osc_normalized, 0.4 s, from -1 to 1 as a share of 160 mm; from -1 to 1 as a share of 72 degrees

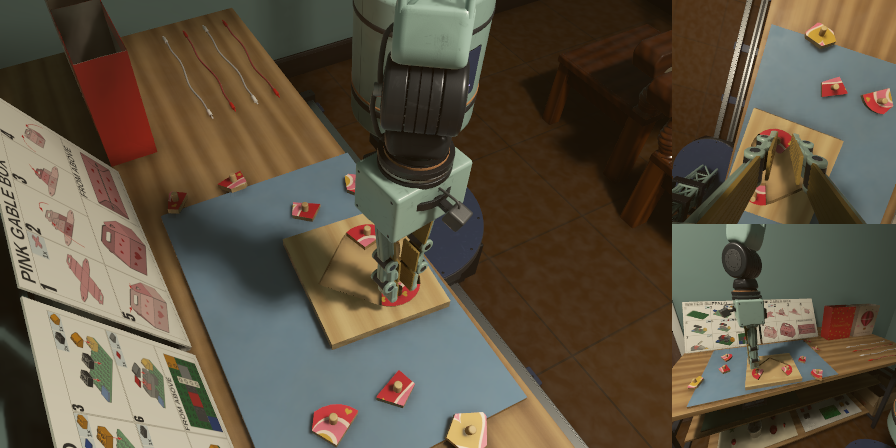R 539 -380 80, 0 0 -100, 14 -99 0, 24. Base. Camera 966 -705 827, -58 30 -76, 46 89 0

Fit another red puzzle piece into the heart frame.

[0.328, -0.452, 0.038, 0.001, -0.005, -0.140, 0.62, 0.000, 0.000, 0.000]
